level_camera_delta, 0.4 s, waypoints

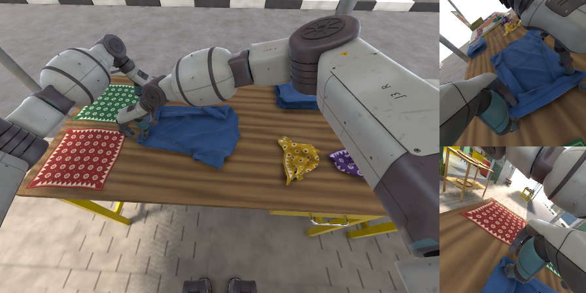R -339 558 435, -15 99 0, -99 -15 4, 30, tips 21 33 153, 30 83 155, 6 83 155. L -322 560 620, -16 99 1, -99 -16 5, 30, tips 21 -33 153, 30 -83 155, 6 -84 155. Base. Head 0 56. Camera 1406, 0 83 56, 100 0 0

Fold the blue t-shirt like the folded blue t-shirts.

R495501502500501510499t500499500i500500500m500500500 L498499501500500511499t500500500i500500500m500500500 B500500500
